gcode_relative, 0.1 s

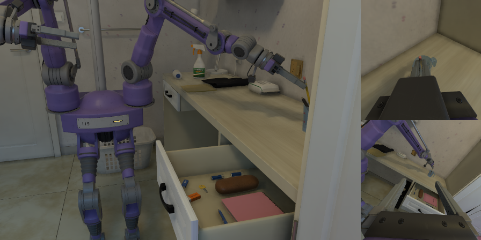R 423 -51 504, -13 97 -19, 91 20 36, 80. L 523 673 349, 52 69 -51, 80 -60 0, 6. Camera 1371 41 554, -92 23 -32, 24 97 -1

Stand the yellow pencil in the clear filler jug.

T2 G91 G1 X1.0 Y1.3 Z-5.1 A0.0 B0.0 C0.0 S0.5
